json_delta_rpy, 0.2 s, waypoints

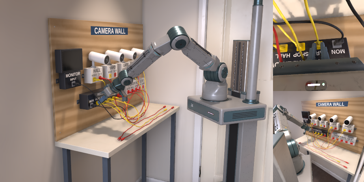R 702 -189 161, 51 -54 -67, 73 68 1, 11. Base. Camera 1073 1420 542, -34 -92 -19, -94 35 0

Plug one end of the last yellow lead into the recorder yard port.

{"arm": {"position": {"x": -0.5, "y": 1.4, "z": 0.9}, "rotation": {"roll": -0.4, "pitch": 0.2, "yaw": 0.0}, "grip": 0.20}, "base": {"forward": 0.1, "left": 0.0, "turn_left": 0.0}}
